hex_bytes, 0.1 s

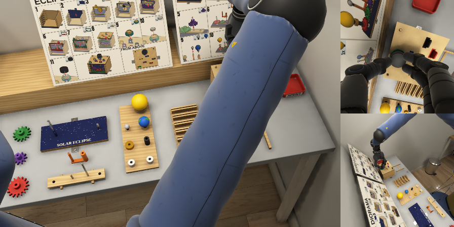R 165 941 901, 0 100 -1, 38 0 -93, 22, tips 0 -23 176, 15 22 177, -15 22 178. Base. Camera 1096, -5 81 58, 100 6 0

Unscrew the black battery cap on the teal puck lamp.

7F87FC7F17FF803599F3A800800800800800800800800800800800800
